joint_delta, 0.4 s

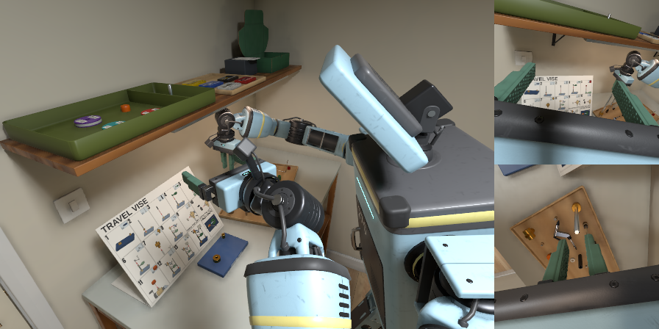R joints 96 49 -65 74 -100 107 -43, 548 -396 248, 1 0 -100, 91 -41 1, 24. L joints 95 52 -46 132 56 -53 -133, 450 105 526, 73 -67 -7, -68 -74 1, 110. Torso joints 495. Base. Camera 310 551 782, 14 -87 -48, -99 -15 -4

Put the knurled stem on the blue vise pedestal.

R449503491505489447505500 L500501500501500500500500 B500500500
